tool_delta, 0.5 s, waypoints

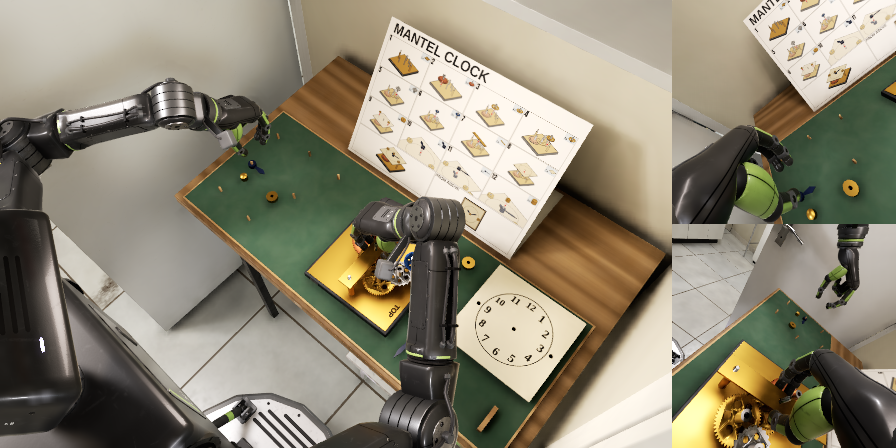R 0 912 465, 0 100 1, -76 0 64, 24, tips 16 28 124, 23 67 125, 6 67 125, -10 43 56, -22 41 51. L -237 874 687, 0 100 0, -68 0 -73, 28, tips 15 -25 124, 24 -68 125, 6 -69 126, -10 -40 66, -21 -39 59. Base. Camera 1007, -7 87 49, 100 8 0

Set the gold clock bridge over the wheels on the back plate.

R499500509500500500485t500506498i500497499m500496499r500500500l501500500 L500500500500500500501t502499500i500497500m500500500r500500500l500500500 B500500500
